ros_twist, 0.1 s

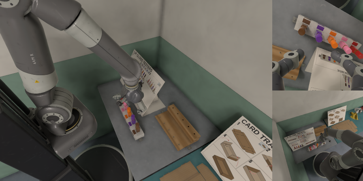R 365 -116 203, 6 6 -100, -4 100 6, 59, tips 0 -42 175, 30 125 157, 0 40 178, -30 120 161. Base. Camera 47 -483 831, 47 51 -72, 71 -70 -3

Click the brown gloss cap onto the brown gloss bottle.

twist: {linear: {x: 0.084, y: 0.141, z: 0.145}, angular: {x: 0.03, y: 0.08, z: -0.45}}
gripper: {position: 0.060}
thumb: {thumb_x: 0.000, thumb_y: 0.000, thumb_z: 0.000}
index: {index_x: 0.000, index_y: 0.000, index_z: 0.000}
middle: {middle_x: 0.000, middle_y: 0.000, middle_z: 0.000}
ring: {ring_x: 0.000, ring_y: -0.032, ring_z: 0.020}
cmd_vel: {linear: {x: 0.000, y: 0.000}, angular: {z: 0.00}}
